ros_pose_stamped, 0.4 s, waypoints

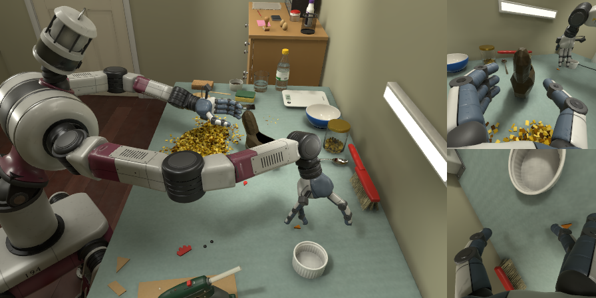R 651 -773 82, 5 -45 -89, -35 83 -44, 105, tips 0 -63 145, 23 103 129, 0 59 147, -23 102 130. L 745 -285 157, 37 -92 -11, -93 -37 -1, 77, tips 0 48 145, 23 -47 147, 0 -47 147, -23 -47 147. Camera 20 -1050 791, 53 60 -60, 75 -66 1
right_pose: {position: {x: 0.6508, y: -0.7733, z: 0.0820}, orientation: {x: 0.182, y: -0.955, z: 0.233, w: 0.017}}
right_gripper: {position: 0.1047}
right_thumb: {thumb_x: 0.0000, thumb_y: -0.0630, thumb_z: 0.1453}
right_index: {index_x: 0.0230, index_y: 0.1025, index_z: 0.1292}
right_middle: {middle_x: 0.0000, middle_y: 0.0594, middle_z: 0.1467}
right_ring: {ring_x: -0.0230, ring_y: 0.1017, ring_z: 0.1301}
left_pose: {position: {x: 0.7452, y: -0.2847, z: 0.1569}, orientation: {x: 0.614, y: -0.420, z: 0.554, w: 0.374}}
left_gripper: {position: 0.0775}
left_thumb: {thumb_x: 0.0000, thumb_y: 0.0483, thumb_z: 0.1454}
left_index: {index_x: 0.0230, index_y: -0.0469, index_z: 0.1469}
left_middle: {middle_x: 0.0000, middle_y: -0.0469, middle_z: 0.1469}
left_ring: {ring_x: -0.0230, ring_y: -0.0469, ring_z: 0.1469}

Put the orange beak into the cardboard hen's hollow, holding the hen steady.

right_pose: {position: {x: 0.6416, y: -0.7385, z: 0.0620}, orientation: {x: 0.349, y: -0.931, z: 0.102, w: 0.029}}
right_gripper: {position: 0.0758}
right_thumb: {thumb_x: 0.0000, thumb_y: -0.0520, thumb_z: 0.1450}
right_index: {index_x: 0.0230, index_y: 0.1024, index_z: 0.1292}
right_middle: {middle_x: 0.0000, middle_y: 0.0394, middle_z: 0.1407}
right_ring: {ring_x: -0.0230, ring_y: 0.1022, ring_z: 0.1291}
left_pose: {position: {x: 0.7458, y: -0.2842, z: 0.1563}, orientation: {x: 0.614, y: -0.420, z: 0.554, w: 0.374}}
left_gripper: {position: 0.0779}
left_thumb: {thumb_x: 0.0000, thumb_y: 0.0487, thumb_z: 0.1453}
left_index: {index_x: 0.0230, index_y: -0.0473, index_z: 0.1469}
left_middle: {middle_x: 0.0000, middle_y: -0.0473, middle_z: 0.1469}
left_ring: {ring_x: -0.0230, ring_y: -0.0473, ring_z: 0.1469}
